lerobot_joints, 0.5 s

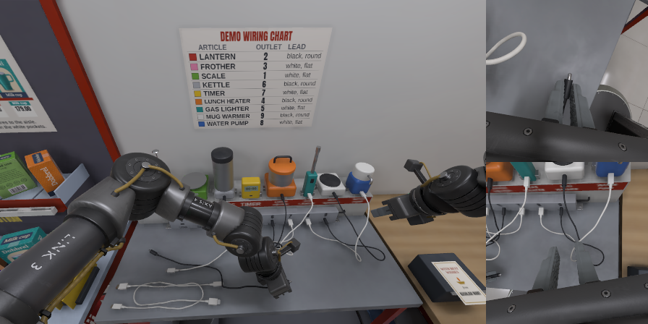R joints 118 73 -120 126 -59 -14 -54, 498 -408 247, 50 12 -86, 23 -97 0, 23. L joints 86 -8 -120 95 -37 -16 -71, 414 -141 53, 9 -42 -90, -98 -19 0, 10. Torso joints 842. Base. Head -3 36. Camera 138 -6 694, 81 -4 -59, -5 -100 0
{"right_j1.pos": 118.5, "right_j2.pos": 72.8, "right_j3.pos": -119.6, "right_j4.pos": 126.0, "right_j5.pos": -58.6, "right_j6.pos": -13.6, "right_j7.pos": -54.0, "right_grip.pos": 21, "left_j1.pos": 86.0, "left_j2.pos": -8.2, "left_j3.pos": -119.9, "left_j4.pos": 95.4, "left_j5.pos": -36.7, "left_j6.pos": -16.4, "left_j7.pos": -70.9, "left_grip.pos": 9, "t1.pos": 842.0, "forward.pos": 0.0, "left.pos": 0.0, "turn_left.pos": 0.0, "pan.pos": -3.0, "tilt.pos": 36.0}

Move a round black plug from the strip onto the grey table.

{"right_j1.pos": 118.4, "right_j2.pos": 72.9, "right_j3.pos": -119.6, "right_j4.pos": 125.9, "right_j5.pos": -58.5, "right_j6.pos": -13.5, "right_j7.pos": -54.1, "right_grip.pos": 21, "left_j1.pos": 81.7, "left_j2.pos": -9.7, "left_j3.pos": -122.5, "left_j4.pos": 89.7, "left_j5.pos": -33.1, "left_j6.pos": -14.9, "left_j7.pos": -77.9, "left_grip.pos": 21, "t1.pos": 842.1, "forward.pos": 0.0, "left.pos": 0.0, "turn_left.pos": 0.0, "pan.pos": -3.0, "tilt.pos": 36.0}
